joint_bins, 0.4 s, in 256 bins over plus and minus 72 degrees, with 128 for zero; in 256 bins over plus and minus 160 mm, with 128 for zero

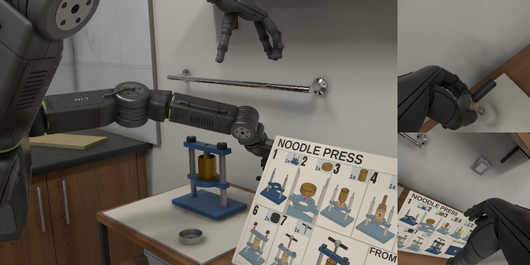R joints 157 29 -129 86 119 -71 42, 523 -159 461, 0 0 -100, 100 0 0, 81, tips 13 -10 103, 18 89 104, 3 90 105, -11 90 102, -24 88 86. L joints 95 13 -117 42 79 -56 66, 741 186 92, 0 -1 -100, -90 -44 0, 21, tips 13 -22 104, 20 -56 105, 5 -55 105, -8 -34 52, -17 -33 47. Torso joints 638. Base. Camera 191 -936 515, 28 93 -22, 95 -30 -4

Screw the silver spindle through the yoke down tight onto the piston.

128 128 128 128 128 128 128 255 128 128 128 128 128 128 128 128 128 128 128 128 128 128 128 134 130 131 132 129 122 126 18 128 125 127 128 130 128 128 130 127 128 128 126 127 128 127 128 128 128 128
